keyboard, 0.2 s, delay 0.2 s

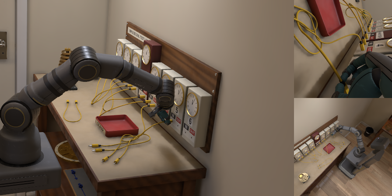R 137 657 1616, 43 89 18, -39 0 92, 0, tips 15 30 90, 17 45 90, 5 36 59. Base. Camera 760, 3 33 94, 100 -9 0

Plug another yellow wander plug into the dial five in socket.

> r2 w1 middle 0 1 -1
